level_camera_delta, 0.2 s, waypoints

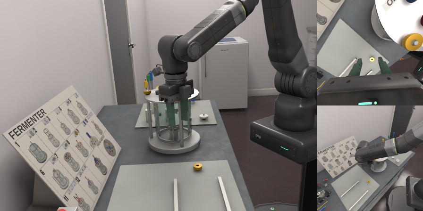R 35 344 854, 0 100 0, 70 0 71, 48. Base. Camera 512, -3 32 95, 100 8 0

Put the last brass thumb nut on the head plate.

R520540480500471501500 B500500500
